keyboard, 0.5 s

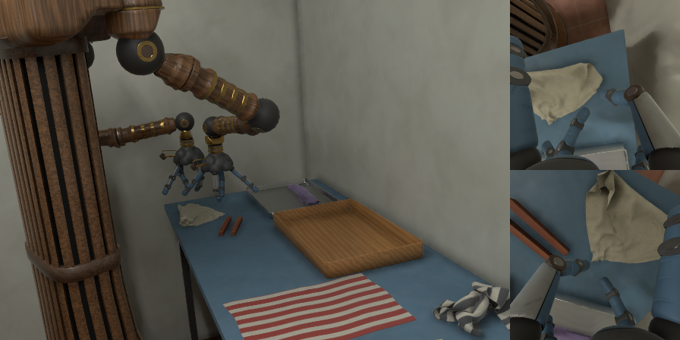R -192 639 2009, 0 100 0, 11 0 99, 34, tips 0 -27 179, 146 0 158, 0 26 179, -146 0 157. L -323 635 2155, 0 100 0, -74 0 67, 36, tips 0 28 179, 145 0 158, 0 -28 179, -146 0 157. Base. Camera 725, -2 26 97, 100 8 0

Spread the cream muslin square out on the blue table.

R> a14 f13 w3 q18 L> d27 f8 w11 e2
